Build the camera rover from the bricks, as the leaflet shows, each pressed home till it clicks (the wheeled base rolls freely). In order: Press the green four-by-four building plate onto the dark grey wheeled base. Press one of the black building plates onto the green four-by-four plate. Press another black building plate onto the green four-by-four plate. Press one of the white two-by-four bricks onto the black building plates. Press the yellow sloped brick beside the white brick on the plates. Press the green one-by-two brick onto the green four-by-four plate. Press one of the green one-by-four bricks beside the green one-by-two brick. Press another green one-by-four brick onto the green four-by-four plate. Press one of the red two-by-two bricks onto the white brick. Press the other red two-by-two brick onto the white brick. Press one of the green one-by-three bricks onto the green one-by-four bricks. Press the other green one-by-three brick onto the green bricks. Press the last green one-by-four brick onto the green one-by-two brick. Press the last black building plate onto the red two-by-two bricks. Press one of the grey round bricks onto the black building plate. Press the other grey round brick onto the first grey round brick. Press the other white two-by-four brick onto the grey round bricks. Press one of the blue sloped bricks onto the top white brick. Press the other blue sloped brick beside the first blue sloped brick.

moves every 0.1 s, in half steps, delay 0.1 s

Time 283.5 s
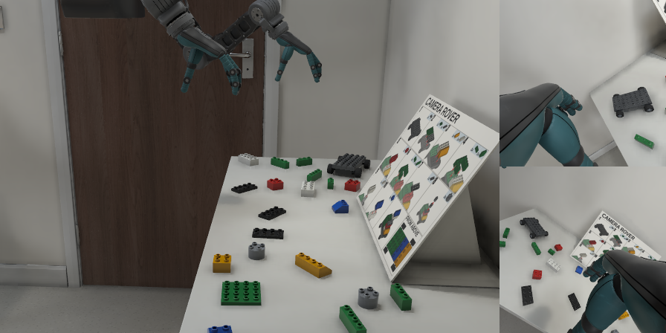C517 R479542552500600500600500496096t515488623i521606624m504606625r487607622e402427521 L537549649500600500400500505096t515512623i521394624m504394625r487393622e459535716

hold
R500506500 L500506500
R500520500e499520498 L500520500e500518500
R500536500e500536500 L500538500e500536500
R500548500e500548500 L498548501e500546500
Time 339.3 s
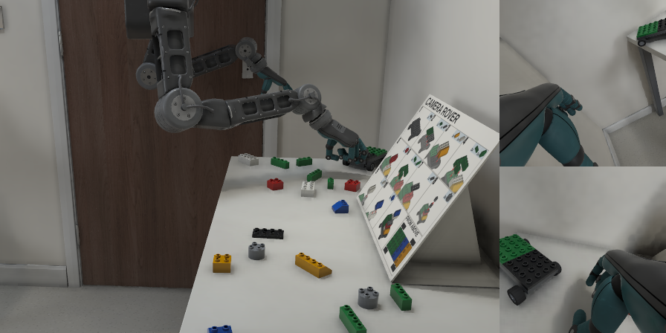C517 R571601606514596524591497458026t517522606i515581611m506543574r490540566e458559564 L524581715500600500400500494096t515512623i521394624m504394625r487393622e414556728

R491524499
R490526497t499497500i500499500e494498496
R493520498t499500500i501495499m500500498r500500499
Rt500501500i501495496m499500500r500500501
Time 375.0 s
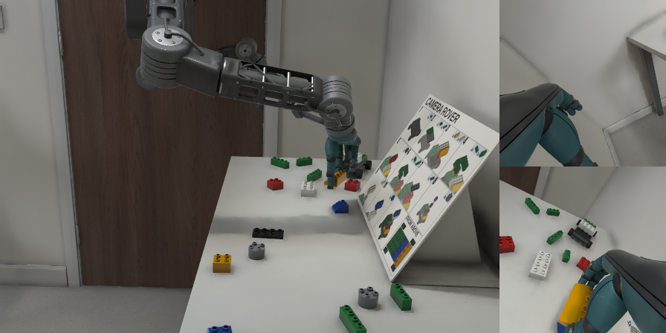C517 R554590544500600500542500591061t516507624i523582626m506582625r490541561e459523521 L524581715500600500400500494096t515512623i521394624m504394625r487393622e414556728

R516496554500460500500
R516496554501460502500
R516496554501460502500
R517494556502460499500
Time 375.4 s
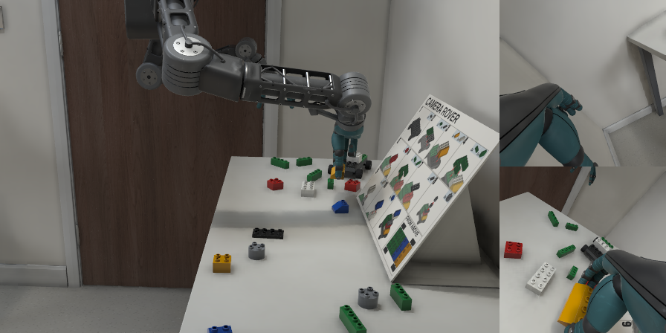C517 R557589555500600500514500599061t516507624i523582626m506582625r490541561e469527525 L524581715500600500400500494096t515512623i521394624m504394625r487393622e414556728

R516496554502460499500
R516496554500460500500
R516496554500460500500t499504500i500498500
R516496554500460500500
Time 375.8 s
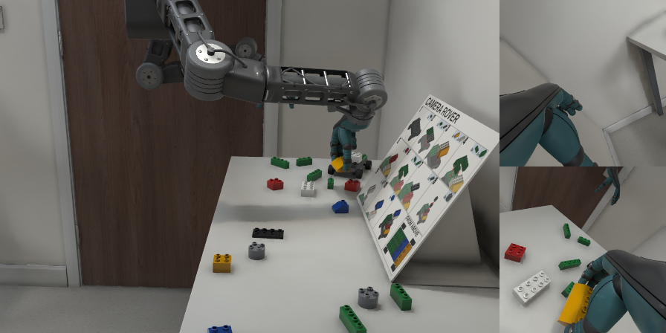C517 R561588566500600500485500599061t516507624i523582626m506582625r490541561e479531531 L524581715500600500400500494096t515512623i521394624m504394625r487393622e414556728

R516496554500460500500
R516496554500460500500
R514496555500460500500
R514496555500460500500
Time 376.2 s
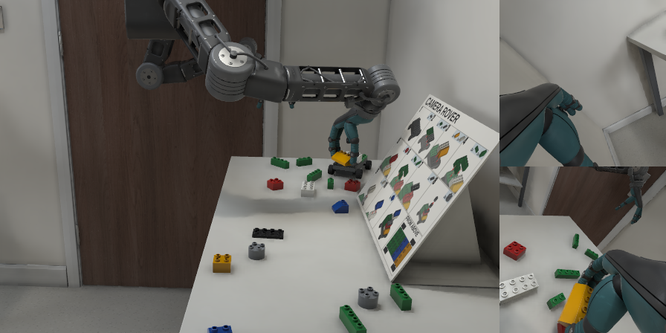C517 R564587578500600500457500590061t515507624i523582626m506582625r490541561e490532540 L524581715500600500400500494096t515512623i521394624m504394625r487393622e414556728

R516498554500460500500
R516498554500460500500
R516500554498460501500
R516500554498460501500
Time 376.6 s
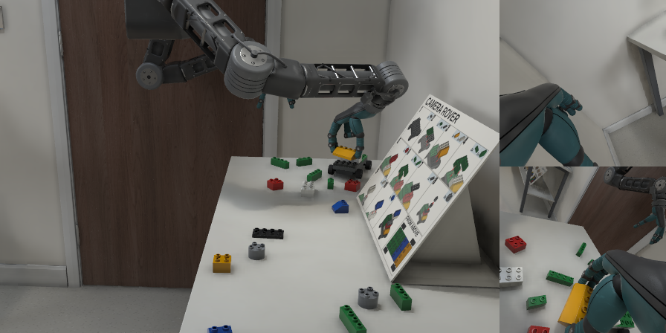C517 R567587589500600500433500574061t515507624i523582626m506582625r490541561e501532549 L524581715500600500400500494096t515512623i521394624m504394625r487393622e414556728

R516502554500460500500
R513504553500462500500e544480548
R512504543500468500500e537476537
R509502529500478500500e528482528
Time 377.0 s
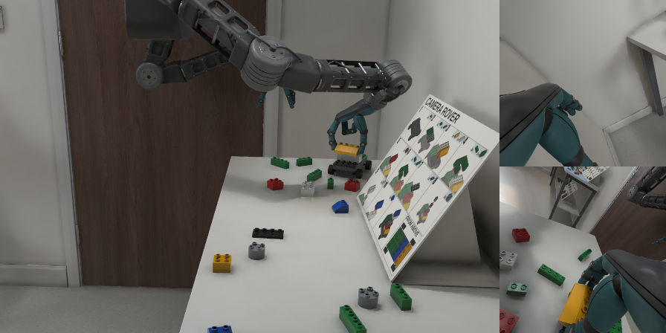C517 R570588601500600500415500552061t515507624i523582626m506582625r490541561e510530560 L524581715500600500400500494096t515512623i521394624m504394625r487393622e414556728

R503502514500488500500
hold
hold
R502500499
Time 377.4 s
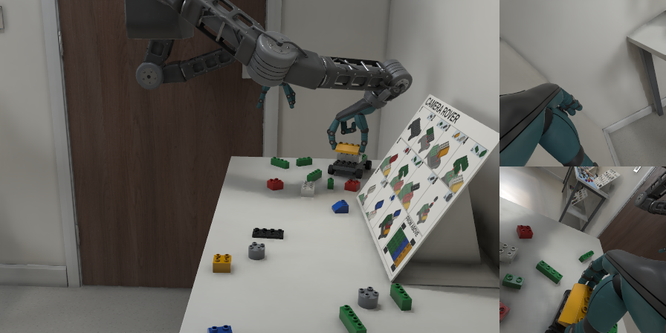C517 R570588603500600500411500545061t515507624i523582626m506582625r490541561e514527564 L524581715500600500400500494096t515512623i521394624m504394625r487393622e413556728

hold
hold
R495508504503498501500
R492518507
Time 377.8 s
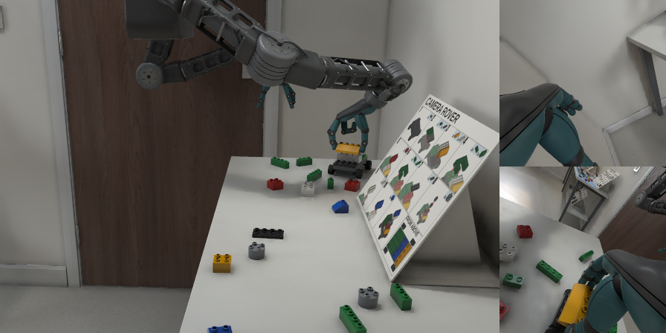C517 R571588603500600500411500545061t515507624i523582626m506582625r490541561e514527564 L524581715500600500400500494096t515512623i521394624m504394625r487393622e413556728

R494528507
R499532503
R501526502
R501516502
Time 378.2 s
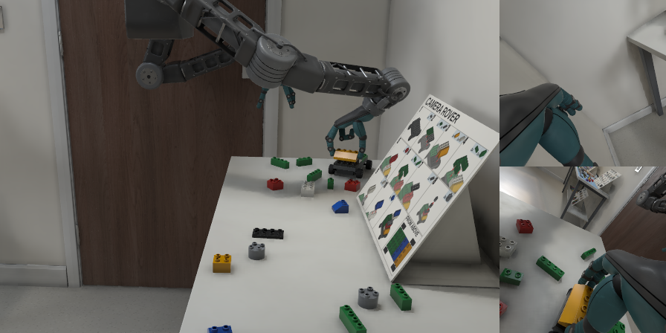C517 R570594604500600501410499545061t515507624i523582626m506582625r490541561e513529566 L524581715500600500400500494096t515512623i521394624m504394625r487393622e413556728

R500510500
R500508500
R500506500t501504500
hold
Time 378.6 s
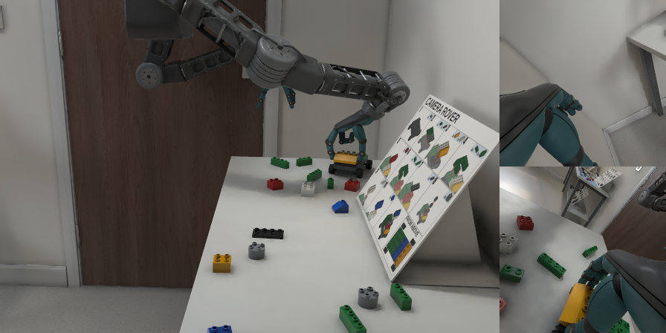C517 R570596605500600501410499545061t515507624i523582626m506582625r490541561e514529568 L524581715500600500400500494096t515512623i521394624m504394625r487393622e413556728

hold
R499496498
R499492498
R501492502
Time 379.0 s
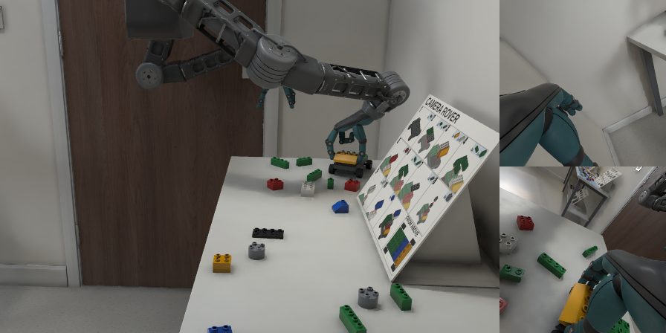C517 R570596604500600501410499544061t515507624i523582626m506582625r490541561e514529567 L524581715500600500400500494096t515512623i521394624m504394625r487393622e413556728

R505496507501502502500
R505500509
R504504505
R501508502
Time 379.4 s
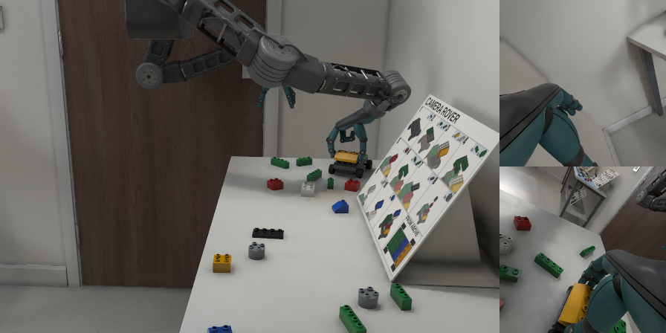C517 R571595606499600501411498545061t515506624i523582626m506582625r490541561e514529569 L524581715500600500400500494096t515512623i521394624m504394625r487393622e413556728

R500510500
hold
hold
hold
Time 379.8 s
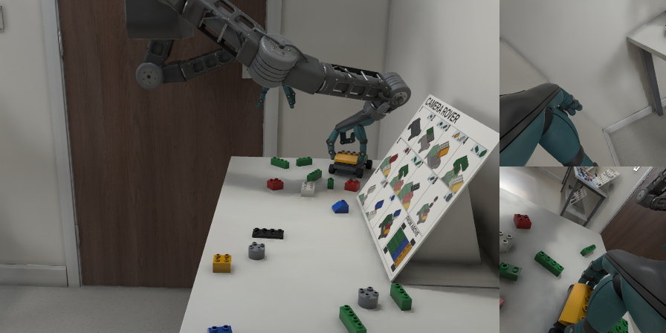C517 R571596606499600501411498545061t515507624i523582626m506582625r490541561e515529570 L524581715500600500400500494096t515512623i521394624m504394625r487393622e413556728

hold
hold
hold
R499496498
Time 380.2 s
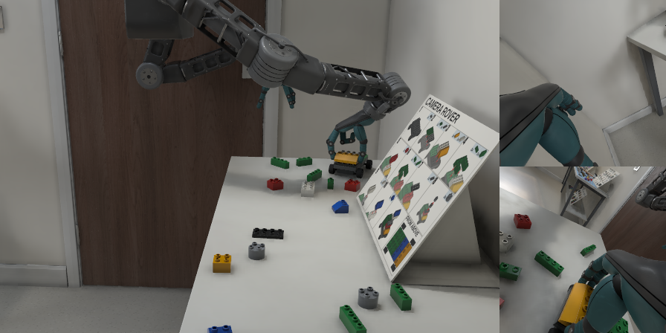C517 R571596606499600501411498545061t515507624i523582626m506582625r490541561e515529569 L524581715500600500400500494096t515512623i521394624m504394625r487393622e413556728

R499492498
R499492498
R501496502
R501500504
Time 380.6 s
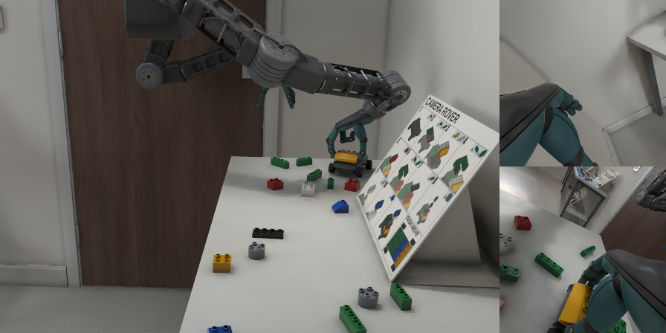C517 R570595605499600501411499545061t515507624i523582626m506582625r490541561e514529569 L524581715500600500400500494096t515512623i521394624m504394625r487393622e413556728

R501504504
R503508501
R502508499
R500504500
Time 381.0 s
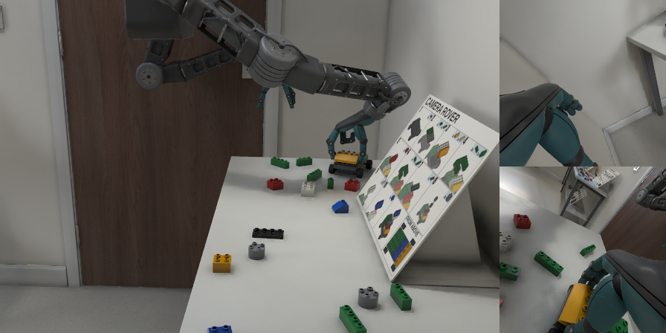C517 R571596606499600501411498545061t515507624i523582626m506582625r490541561e515529570 L524581715500600500400500494096t515512623i521394624m504394625r487393622e413556728

hold
hold
hold
hold
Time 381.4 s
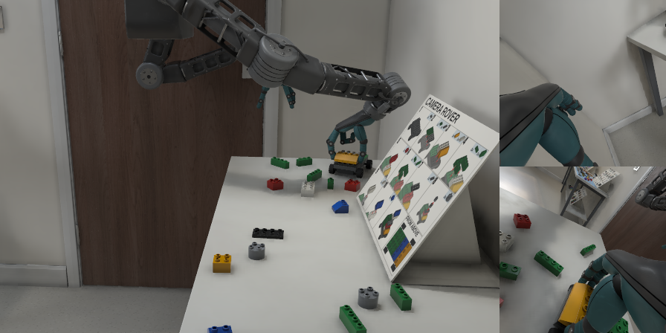C517 R571596606499600501411498545061t515507624i523582626m506582625r490541561e515529570 L524581715500600500400500494096t515512623i521394624m504394625r487393622e413556728

R499496498
R499492498
R500492500500498500500
R501496502
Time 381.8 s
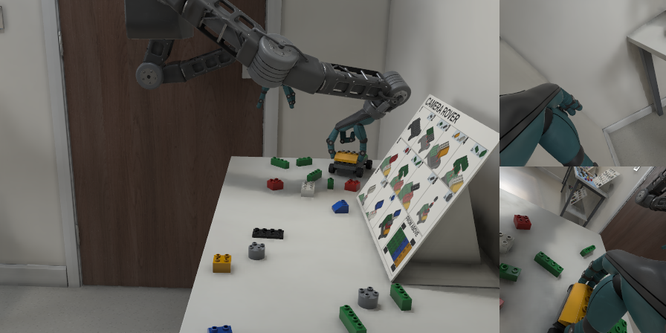C517 R571595606499600501411498545061t515507624i523582626m506582625r490541561e514529569 L524581715500600500400500494096t515512623i521394624m504394625r487393622e413556728

R501502504
R501504502
R501506502t499504500
R503508501
